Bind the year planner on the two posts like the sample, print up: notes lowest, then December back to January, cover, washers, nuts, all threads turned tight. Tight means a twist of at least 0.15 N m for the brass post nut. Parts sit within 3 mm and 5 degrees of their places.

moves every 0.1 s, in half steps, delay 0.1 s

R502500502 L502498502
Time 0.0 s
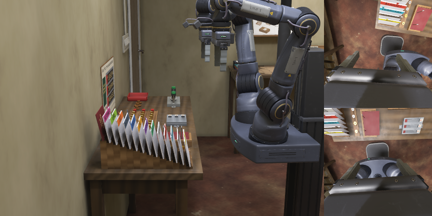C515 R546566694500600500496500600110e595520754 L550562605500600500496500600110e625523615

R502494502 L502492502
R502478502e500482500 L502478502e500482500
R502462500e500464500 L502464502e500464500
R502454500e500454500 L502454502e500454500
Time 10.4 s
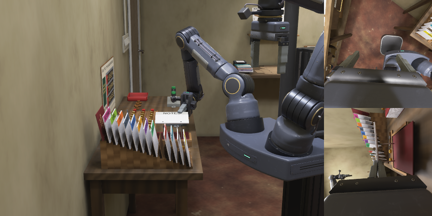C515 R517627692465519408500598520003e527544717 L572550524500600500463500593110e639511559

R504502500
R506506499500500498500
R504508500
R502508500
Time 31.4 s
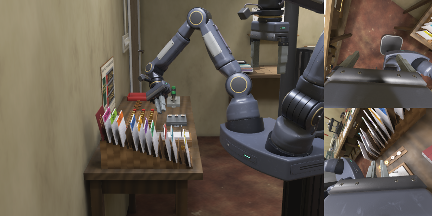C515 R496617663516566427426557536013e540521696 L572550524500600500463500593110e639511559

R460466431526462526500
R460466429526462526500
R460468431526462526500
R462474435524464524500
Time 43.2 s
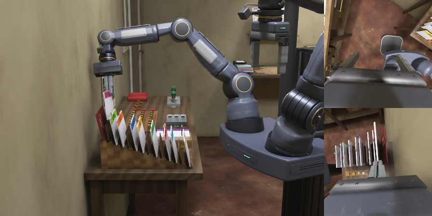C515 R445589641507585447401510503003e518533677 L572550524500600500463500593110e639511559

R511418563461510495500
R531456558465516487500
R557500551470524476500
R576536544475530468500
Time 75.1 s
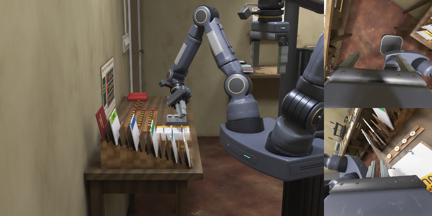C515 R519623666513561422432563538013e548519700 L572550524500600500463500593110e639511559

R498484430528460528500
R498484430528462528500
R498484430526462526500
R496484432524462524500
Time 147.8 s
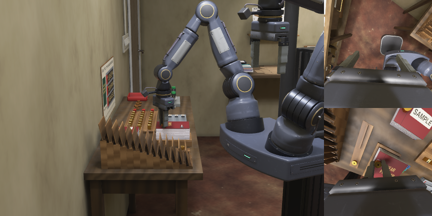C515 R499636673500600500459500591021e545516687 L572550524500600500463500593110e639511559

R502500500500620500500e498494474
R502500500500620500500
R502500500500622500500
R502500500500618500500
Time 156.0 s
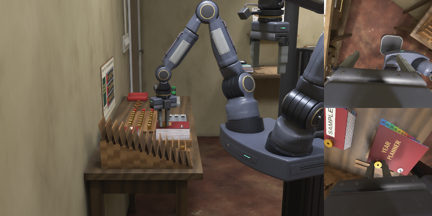C515 R499636673500600500594500533021e545514677 L572550524500600500463500593110e639511559

R502500500500620500500
R502500500500620500500
R502500500500618500500
R502500500500618500500
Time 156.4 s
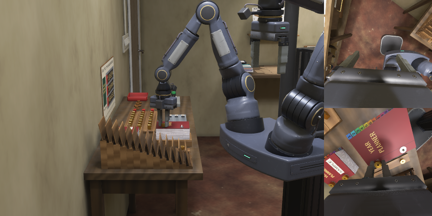C515 R499636673500600500585500448021e545514668 L572550524500600500463500593110e639511559

R502500500500620500500
R502500500500618500500
R502500502500612500500
R500498502500570500500e492512455
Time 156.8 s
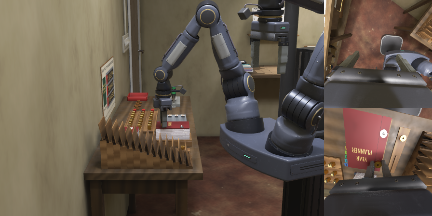C515 R499636673500600500514500401021e544515656 L572550524500600500463500593110e639511559

R500498502500526500500
hold
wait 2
R502498502500498500511
hold
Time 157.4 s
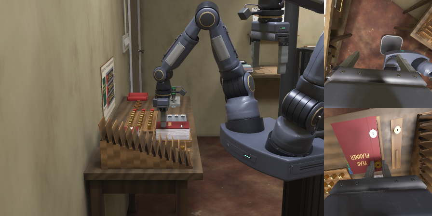C515 R499636673500600500492500400021e543517650 L572550524500600500463500593110e639511559

hold
hold
R502500500500492500500
R502500500500452500500
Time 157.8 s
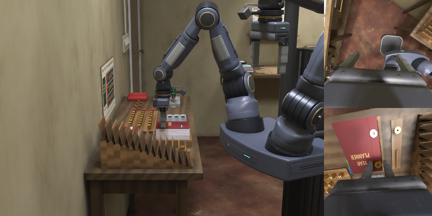C515 R499636673500600500493500400032e543517650 L572550524500600500463500593110e639511559

R502500500500408500500
R502500502500386500500
R502498502500380500500
R502498502498382500500
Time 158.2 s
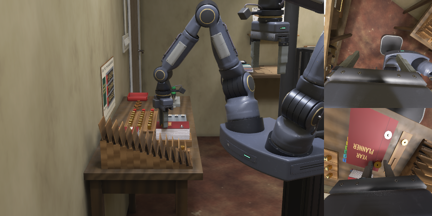C515 R499636673500600500548500413032e544515658 L572550524500600500463500593110e639511559

R502498500498380500500
R502498502500382500500
R502500502500380500500
R502500500500380500500
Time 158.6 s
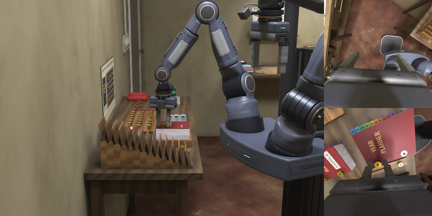C515 R499636673500600500598500481032e544514670 L572550524500600500463500593110e639511559

R502498500500382500500
R502498502500382500500
R502498502498382500500
R502500502498380500500
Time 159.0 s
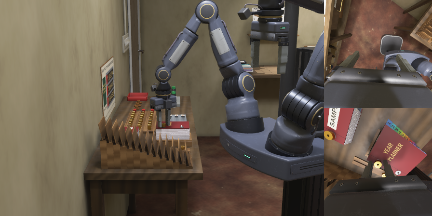C515 R499636673500600500576500565032e545514678 L572550524500600500463500593110e639511559

R502500502500380502500
R502498500500382502500
R502498500500380500500
R502498502500380500500
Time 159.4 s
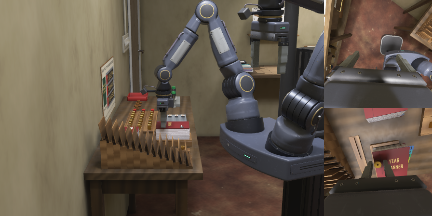C515 R499636673500600500498500600032e545515684 L572550524500600500463500593110e639511559

R502500502500382500500
R502500500500380500500
R500498500500380500500
R500498500500380500500
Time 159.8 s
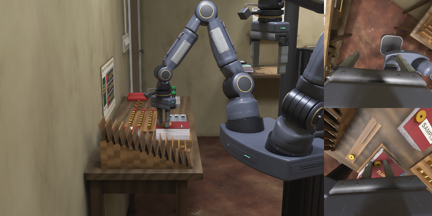C515 R499636673500600500421500562032e545516688 L572550524500600500463500593110e639511559

R502500502500380500500
R502500502500380502500
R502498500498378502500
R502498500498380500500
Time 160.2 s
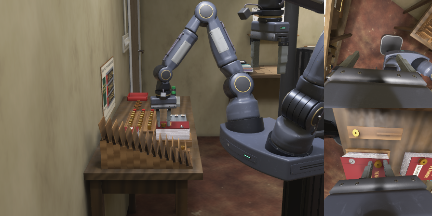C515 R499636673500600500402500478032e545517691 L572550524500600500463500593110e639511559

R502498500500378500500
R502500500500378500500
R502500500500390500468
R500498500500432502500
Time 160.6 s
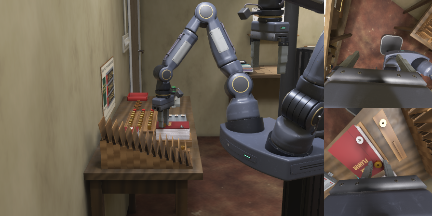C515 R499636673500600500457500410032e545518695 L572550524500600500463500593110e639511559

R502498500500472502500
hold
hold
hold
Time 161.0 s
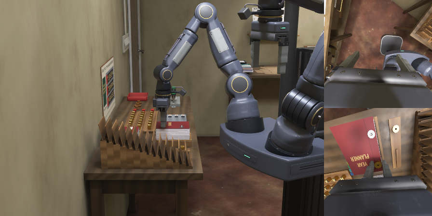C515 R499636673500600500486500401021e545518696 L572550524500600500463500593110e639511559

R500498502500510500500
R500498502500550500500
R502500502500594500500
R502498502500614500500
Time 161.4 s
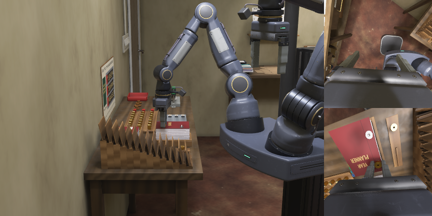C515 R499636673500600500471500404021e545518695 L572550524500600500463500593110e639511559

R502498502500622500500
R502500502500622500500
R502500502500620500500
R502498502500620500500
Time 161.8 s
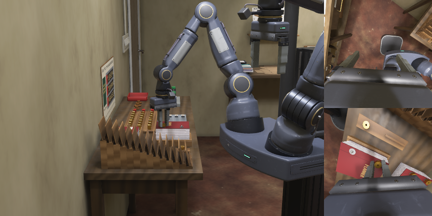C515 R499636673500600500408500460021e545517692 L572550524500600500463500593110e639511559

R504498502500620500500
R504500502500618500500
R504500502500618500500
R504498500500622500500
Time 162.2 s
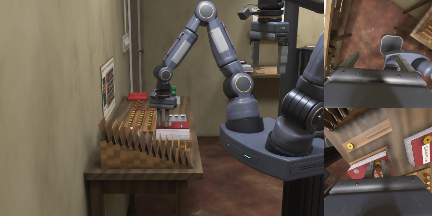C515 R498636673500600500411500545021e545516689 L572550524500600500463500593110e639511559

R504498500500620500500
R504500500500618500500
R504500502500620500500e500496474
R504498500498618500500
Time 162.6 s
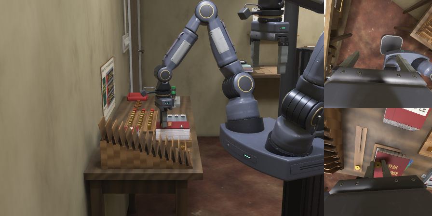C515 R499636673500600500480500598021e545515685 L572550524500600500463500593110e639511559

R504500500500622500500
R504500500500622498500
R504498500498620500500
R504500500500618500500
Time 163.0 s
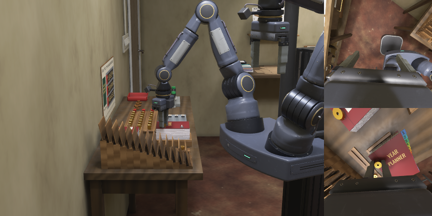C515 R499636673500600500563500578021e545515679 L572550524500600500463500593110e639511559

R502500500500620500500
R502500500500620500500
R502500500500620500500
R502500500500620500500
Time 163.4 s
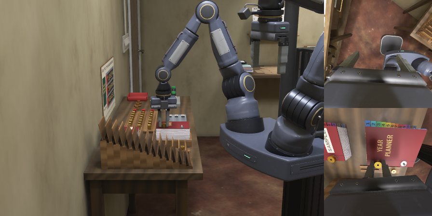C515 R499636673500600500600500500021e545514673 L572550524500600500463500593110e639511559

R500500500500620500500
R500500500500618500500
R500500500500620500500
R500500502500618500500
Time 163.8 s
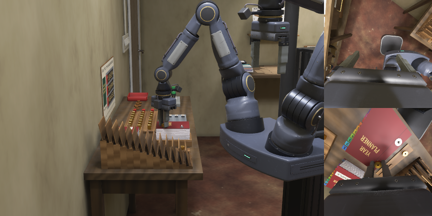C515 R499636673500600500563500422021e544514662 L572550524500600500463500593110e639511559

R500500502500610500500e492516430
R500498502500568500500
R500498502500526500500
hold
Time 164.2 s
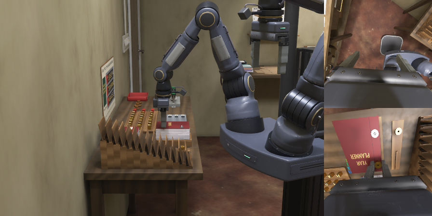C515 R499636673500600500494500400021e543517650 L572550524500600500463500593110e639511559

hold
R502498502500498500511
hold
R502498502500500500500
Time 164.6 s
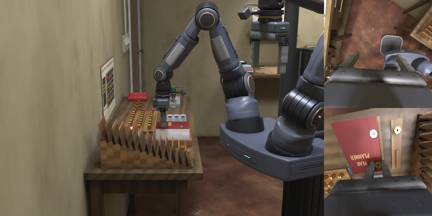C515 R499636673500600500493500400021e543517650 L572550524500600500463500593110e639511559

hold
R502500500500492500500
R502500500500450500500
R502500502500406500500
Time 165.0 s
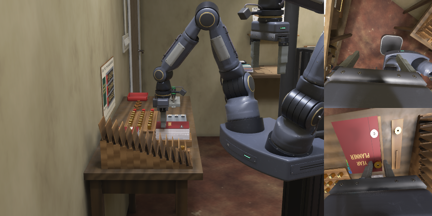C515 R499636673500600500500500400032e543517650 L572550524500600500463500593110e639511559

R502498502500386500500
R502498500500382500500
R502498500500380500500
R502500502500380500500
